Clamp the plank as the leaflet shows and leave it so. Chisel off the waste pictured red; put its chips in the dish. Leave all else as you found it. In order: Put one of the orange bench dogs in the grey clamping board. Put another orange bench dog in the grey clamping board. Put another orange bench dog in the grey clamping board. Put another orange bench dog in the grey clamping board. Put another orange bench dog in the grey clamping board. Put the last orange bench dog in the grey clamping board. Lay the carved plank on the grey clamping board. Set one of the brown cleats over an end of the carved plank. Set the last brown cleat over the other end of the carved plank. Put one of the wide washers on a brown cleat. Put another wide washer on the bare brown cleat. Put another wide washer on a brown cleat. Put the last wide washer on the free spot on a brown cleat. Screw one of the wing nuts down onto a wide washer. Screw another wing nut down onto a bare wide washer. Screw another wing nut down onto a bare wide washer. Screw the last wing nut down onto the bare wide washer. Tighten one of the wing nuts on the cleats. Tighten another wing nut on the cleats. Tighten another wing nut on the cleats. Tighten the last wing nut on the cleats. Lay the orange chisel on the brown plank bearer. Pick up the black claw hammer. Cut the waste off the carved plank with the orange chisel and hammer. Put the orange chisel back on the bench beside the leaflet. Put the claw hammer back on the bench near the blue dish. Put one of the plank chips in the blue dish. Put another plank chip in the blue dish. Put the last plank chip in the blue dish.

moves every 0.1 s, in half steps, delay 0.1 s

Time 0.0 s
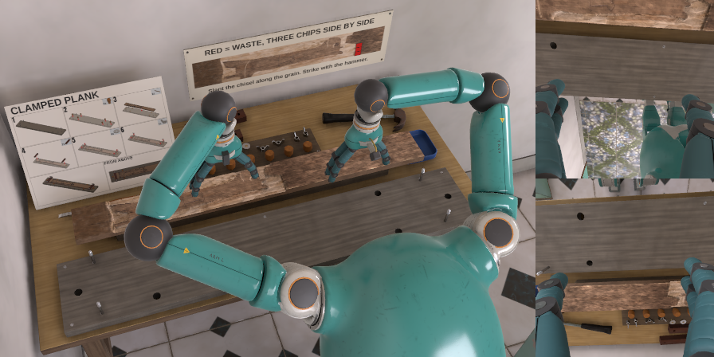C550 R550789498500600499405500469126t500425646i512574647m488574647e622744516 L470782483501600501595499531126t500575645i512426647m488426647e437753422

hold
B500502500
B501506500
B502512500
B503518499
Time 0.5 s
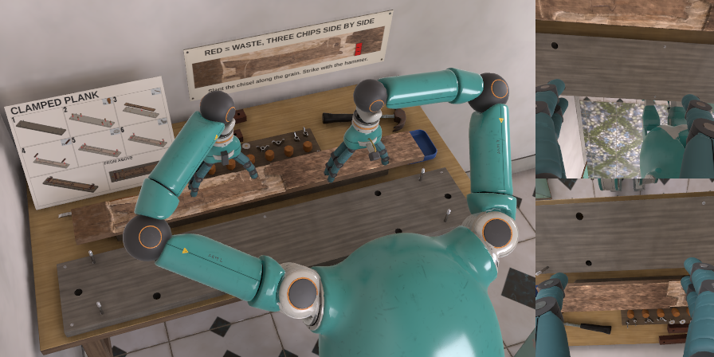C550 R548789497500600499405500469126t500425646i512574647m488574647e619744516 L468782483501600501595499531126t500575645i512426647m488426647e434753422

B504523499
B504527499
B505530499
B505533499
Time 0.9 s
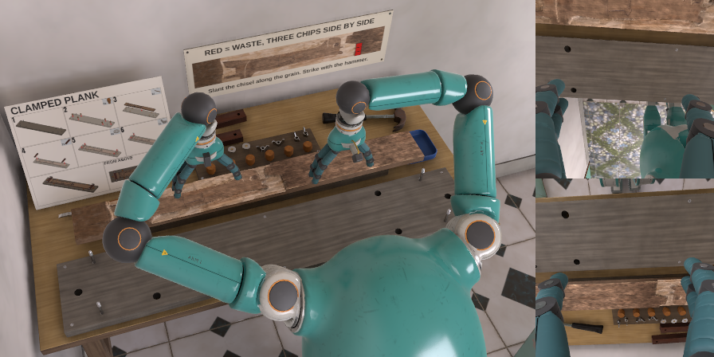C550 R537789496500600499405500469126t500425646i512574647m488574647e609744514 L456782481501600501595499530126t500575645i512426647m488426647e423753420

B505535499
B505536499
B506535499
B506533499
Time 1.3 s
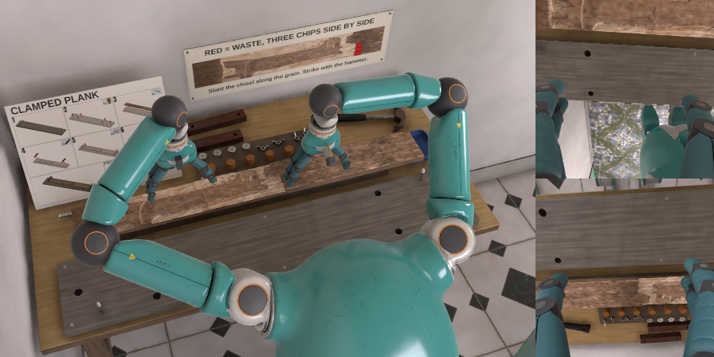C550 R522789493500600499405500470126t500425646i512574647m488574647e593744511 L441782479501600501595499530126t500575645i512426647m488426647e408753418

B505531499
B504528499
B504524500
B503519500
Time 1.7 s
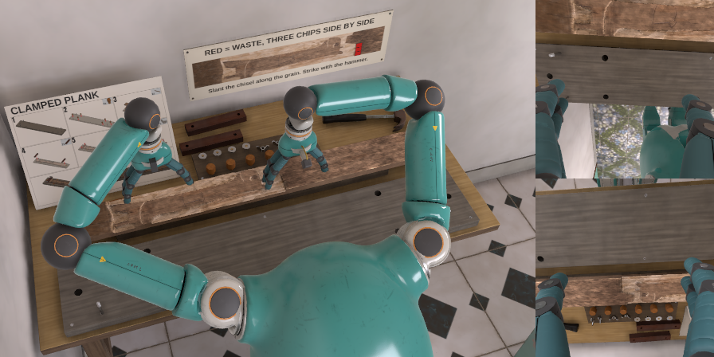C550 R509789491500600499405500470126t500425646i512574647m488574647e581744509 L429782477501600501595499530126t500575645i512426647m488426647e395753417

B502513500
B501507499
hold
hold
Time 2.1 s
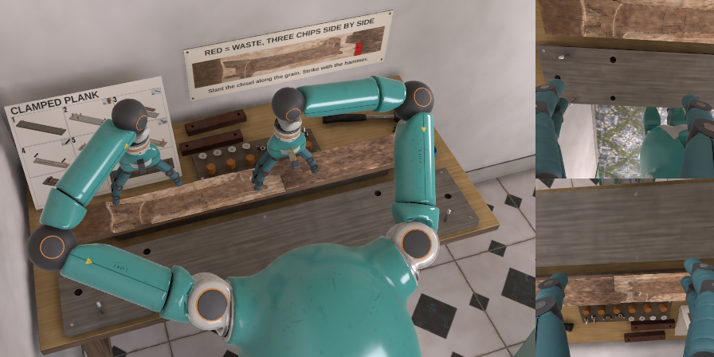C550 R506789491500600499405500470126t500425646i512574647m488574647e578744509 L425782477501600501595499530126t500575645i512426647m488426647e391753416

hold
hold
hold
R505506511t500507500i500493500m500493500 L509508511500484500500t500492500i500508500m500508500
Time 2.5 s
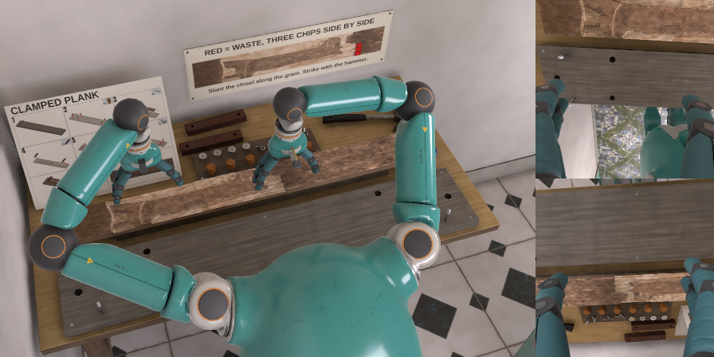C550 R506789491500600499405500470126t500425646i512574647m488574647e578744509 L425782477501600501595499530126t500575645i512426647m488426647e392753417

R513512523t500512500i500488500m500488500 L523514523500464500500t500488500i500512500m500512500e503504528
R519518537t500511500i500489500m500489500 L534522535500446500500t500489500i500511500m500511500e505506542
R523522545t500509499i500490499m500490499 L538530543500434500500t500491500i500511500m500511500
R526524551t500507500i500489500m500489500 L543532546500428500500t500493500i500511500m500511500
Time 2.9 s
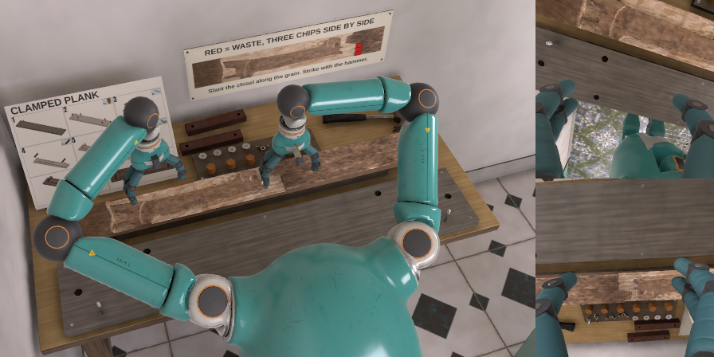C550 R510793498500600499405500470106t500438646i512560647m488560647e582747511 L432786484501600501578499562106t500562646i512439647m488439647e393753424

R528526555t500506500i500489500m500489500 L545532548500424500500t500494500i500511500m500511500
R528528558t500506500i500488500m500488500 L545532548502424501500t500494500i500511500m500511500
R530530559t500507500i500489500m500489500 L545532548502424501500t500494500i500511500m500511500e528482548
R531530557t500507500i500489500m500489500 L545530548500424500500t500493500i500511500m500511500e531482547
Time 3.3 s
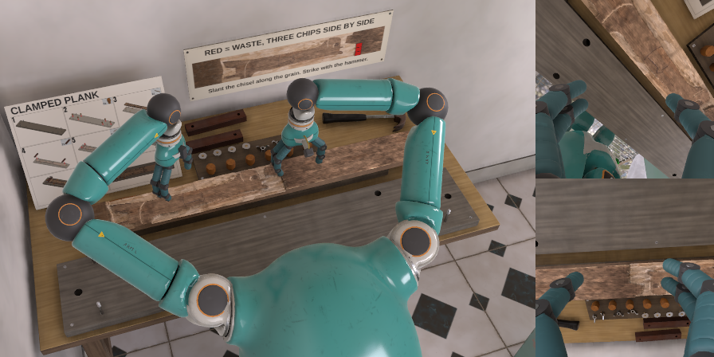C550 R516799510500600499405500470084t500446646i512547647m488547647e590753513 L441793495500600500533500595084t500555646i512453647m488453647e398750435

R529528556t500508500i500488500m500488500 L545530548500426500500t500492500i500511500m500511500e533484547
R528528558t500508500i500488500m500488500 L545532548500424500500t500491500i500512500m500512500
R528528558t500509500i500488500m500488500 L545530548502424501500t500491500i500512500m500512500
R528528558t500509500i500495500m500495500e522514500 L545532548503424499500t500491500i500505500m500505500
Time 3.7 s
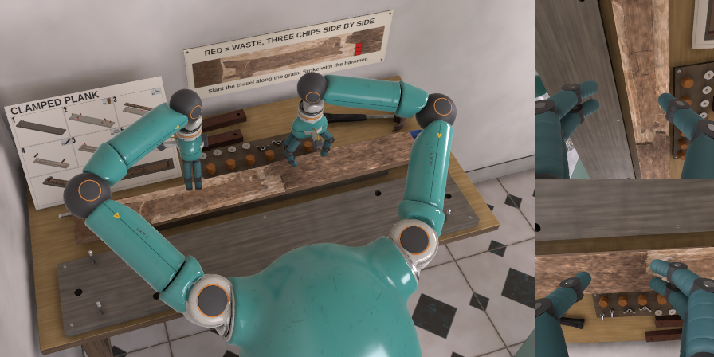C550 R522805523500600499405499470061t500455646i512533647m488533647e595759514 L451800505499600500477500597061t500545646i512466647m488466647e406747446

R529528556t500509500i500495500m500495500 L545532548501426498500t500491500i500506500m500506500
R531528557t500512500 L543532546500424500500t500489500
R529528556501500498500t500502499i500497499m500497499 L543532546500424500500t500498499i500503499m500503499e549494545
R528528558t500512497i500489497m500489497 L545532548502424501500t500488497i500511497m500511497
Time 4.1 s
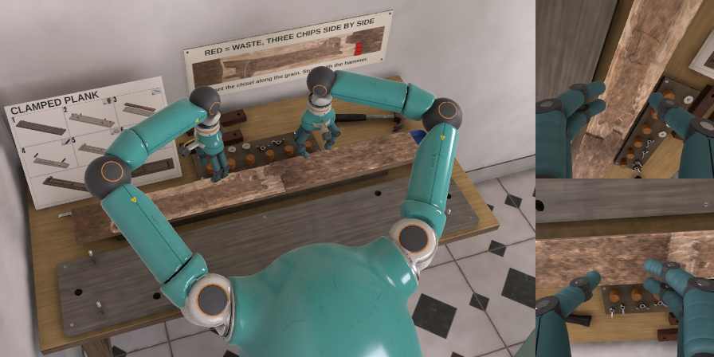C550 R528811535500600499405500470046t500466646i512529647m488529647e599762514 L461807516500600499428500569045t500534646i512472647m488472647e416746457

R528528558t500502500i500499500m500499500 L545530548502426501500t500497500i500501500m500501500
R523530559t500512498i500493499m500493499 L545532548502426501500t500488498i500507499m500507499
R517530560t500500501i500505501m500505501 L544532549500424500500t500500501i500495501m500495501
R504530561i500504501m500504501 L541532550501424498500
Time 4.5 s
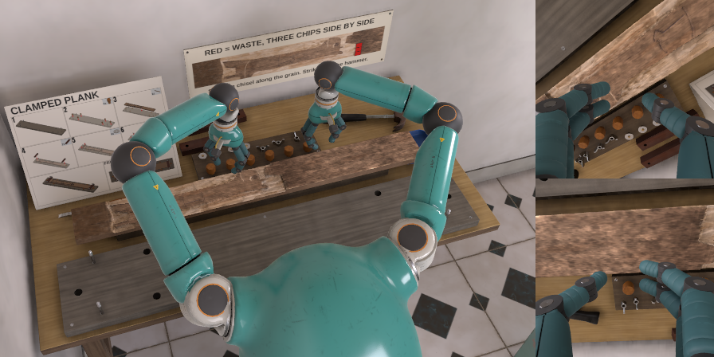C550 R533818548500600499405500470032t500474644i512523646m488523646e600767515 L471814526500600499402500520032t500526644i512477646m488477646e428747467

R496530560e472512513 L537532552503426499500i500495501m500495501
R485530558503500499500e461510515 L534532557502436501500
R476528556 L532534567502450501500
R471526546 L526538576500474500500
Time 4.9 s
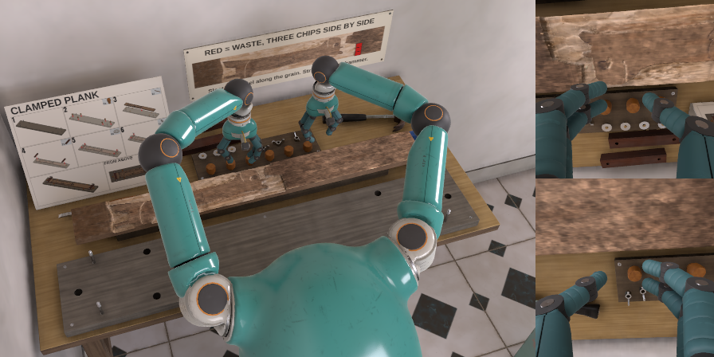C550 R530824561500600500405500470040t500471645i512528647m488528647e591770519 L479821539500600500404500473040t500529645i512472647m488472647e441752476

R471520536 L518536580
R476514528 L512530568
R483508518 L505520549503500499500
R492504509 L502510526
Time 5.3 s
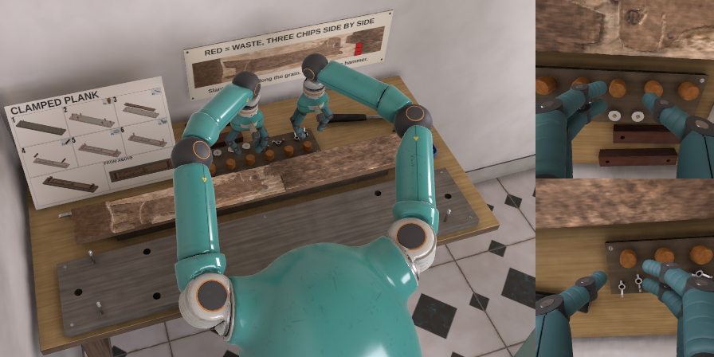C550 R525828568500600500405500470040t500471645i512528647m488528647e583773521 L482827553500600499405500470040t500529645i512472647m488472647e454765484

hold
hold
L499498502
hold
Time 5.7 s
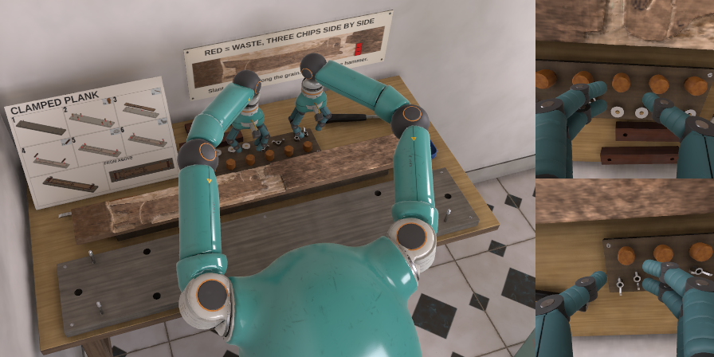C550 R525828568500600500405500470040t500471645i512528647m488528647e583773521 L482828554500600500405500470040t500529645i512472647m488472647e455766485

hold
R500518500 L503518499
R499538497 L504534501
R499550497 L504544501
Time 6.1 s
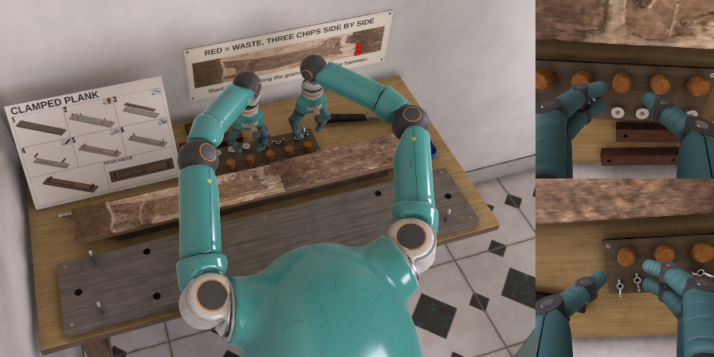C550 R525832568500600500405500470040t500471645i512528647m488528647e583775521 L482831554500600500405500470040t500529645i512472647m488472647e455768485

R499548497 L503544502
R499546497e503514502 L504542501
R499538497 L506534502
R498524499 L504520501
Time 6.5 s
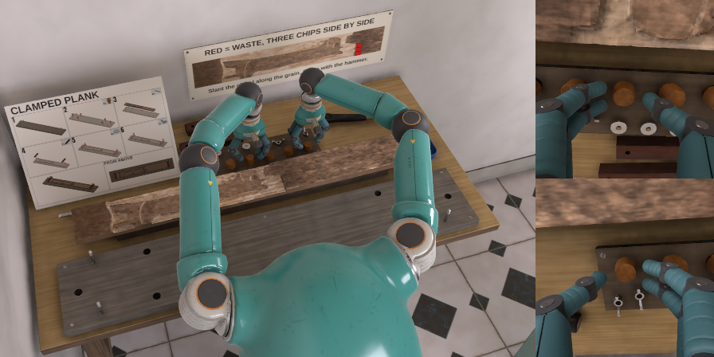C550 R525841567500600500405500470040t500471645i512528647m488528647e584779521 L483840555500600500405500470040t500529645i512472647m488472647e456772486

hold
hold
Rt500504500i500495500m500495500 Lt500496500i500504500m500504500
Rt500505500 Lt500495500i500505500m500505500
Ri500495500m500495500 Lt500495500i500505500m500505500
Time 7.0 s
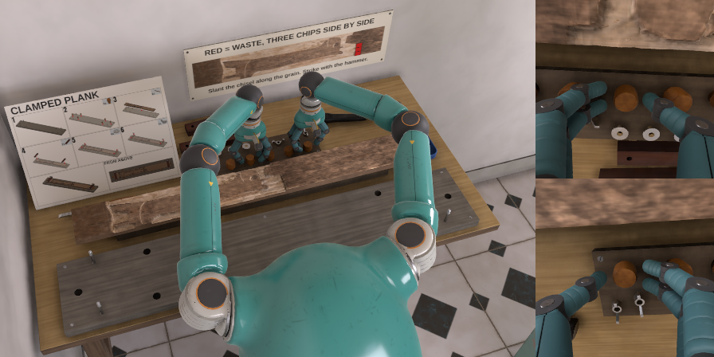C550 R524843567500600500405500470036t500473645i512526647m488526647e584779522 L483841555500600500405500470036t500527645i512474647m488474647e456772486

Rt500505500i500495500m500495500 Lt500495500i500505500m500505500
Rt500504500i500495500m500495500 Lt500495500i500505500m500505500
Rt500504500i500495500m500495500 Lt500495500i500505500m500505500
Rt500504500i500495500m500495500 Lt500495500i500505500m500505500
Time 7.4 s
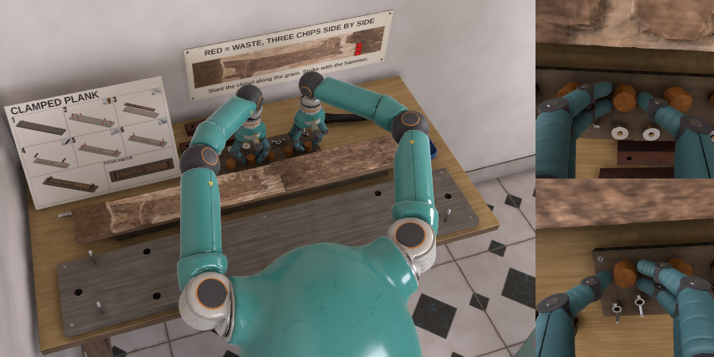C550 R524843567500600500405500470025t500478645i512520647m488520647e584779522 L483841555500600500405500470024t500521645i512480647m488480647e456772486

Rt500505500i500494500m500495500 Lt500501500i500505500m500505500
Rt500499500i500500499m500494500 Lt500499500i500501500m500501500
Rt500511496i500491497m500492497 L500502500t500487495i500508497m500509497
Rt500522490i500483493m500484493 Lt500475489i500515493m500516493
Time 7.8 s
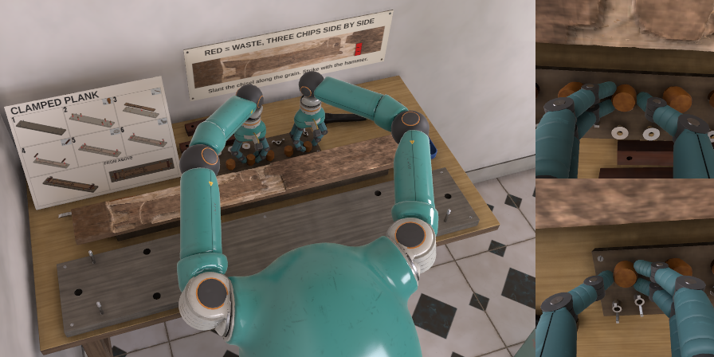C550 R524842567500600500405500470022t500479646i512518647m488516647e584779522 L483841555500600500405500470022t500521646i512483647m488482647e456772486

Rt500527487i500480492m500482491 Lt500469483i500522489m500523489
R500498500t500521491i500484494m500485494 L500496500t500471484i500522490
R501486498 L500482500t500471485m500523490
R498472499 L497464501
